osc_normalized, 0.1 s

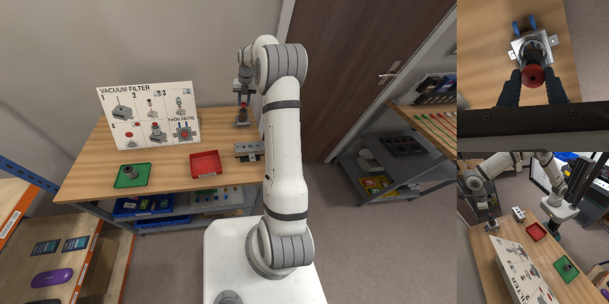R 701 1 147, -1 -1 -100, -23 -97 1, 31. Camera -1 143 657, 61 -5 -79, -9 -100 0

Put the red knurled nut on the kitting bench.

[0.014, 0.087, 0.072, 0.000, 0.000, -0.020, 0.61]
